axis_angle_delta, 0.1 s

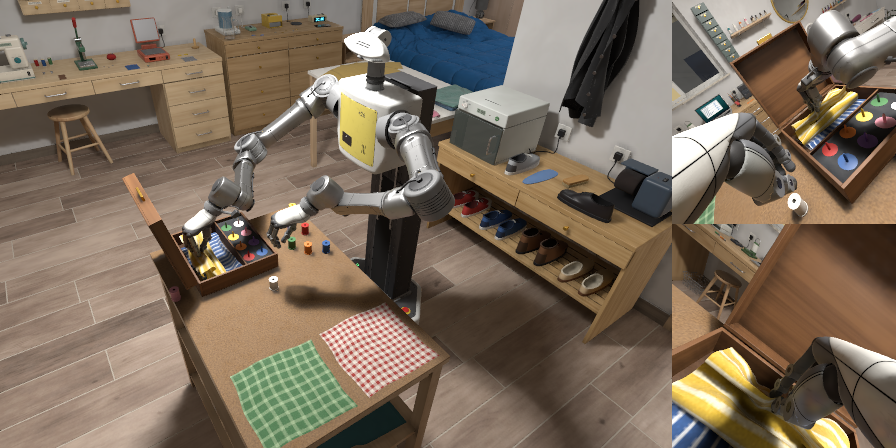R 763 -15 72, 13 1 -99, 99 6 13, 0, tips 17 41 134, 26 53 135, 3 51 135, -11 50 131. L 547 183 167, 14 -15 -98, -95 26 -17, 4, tips 17 -40 134, 24 -60 135, 7 -61 135, -11 -61 132. Base. Camera 1041 1199 1054, -46 -66 -59, -83 56 2

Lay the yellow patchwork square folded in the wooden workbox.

right position: -0.3 0.0 -0.6; rotation: -0.15 0.98 -0.13 3.7; thumb: 0.4 3.2 -1.6; index: -0.6 -1.8 -0.9; middle: 0.3 -0.9 -0.5; ring: 0.0 0.2 0.1
left position: 0.0 0.0 0.0; gripper: 0.5; thumb: 0.0 0.0 0.0; index: 0.0 0.0 0.0
base: 0.0 0.0 0.0
